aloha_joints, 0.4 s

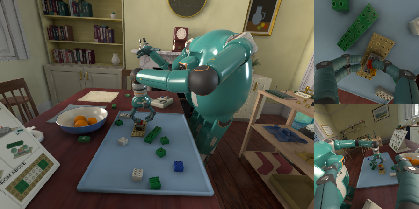R joints 18 49 19 115 130 -79 58, 353 -218 375, 8 99 -11, 95 -11 -28, 126, tips 0 -75 146, 12 74 147, -12 74 147. L joints 63 48 -63 96 77 -88 -117, 431 170 61, -11 -2 -99, 99 10 -11, 21, tips 0 20 129, 12 -19 131, -12 -19 131. Torso joints 484. Base. Camera 526 843 427, -22 -90 -37, -98 21 5
[1.107, 0.842, -1.096, 1.675, 1.345, -1.533, -2.034, 0.17, 0.000, 0.020, 0.129, 0.012, -0.019, 0.131, -0.012, -0.019, 0.131, 0.307, 0.858, 0.327, 2.007, 2.271, -1.382, 1.012, 1.00, 0.000, -0.075, 0.146, 0.012, 0.074, 0.147, -0.012, 0.074, 0.147, 0.484, 0.000, 0.000, 0.000]

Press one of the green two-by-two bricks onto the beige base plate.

[0.966, 1.121, -1.089, 1.982, 1.281, -1.419, -1.990, 0.41, 0.000, 0.035, 0.131, 0.012, -0.034, 0.132, -0.012, -0.034, 0.132, 0.308, 0.859, 0.329, 2.009, 2.273, -1.382, 1.013, 1.00, 0.000, -0.075, 0.146, 0.012, 0.074, 0.147, -0.012, 0.074, 0.147, 0.483, 0.000, 0.000, 0.000]
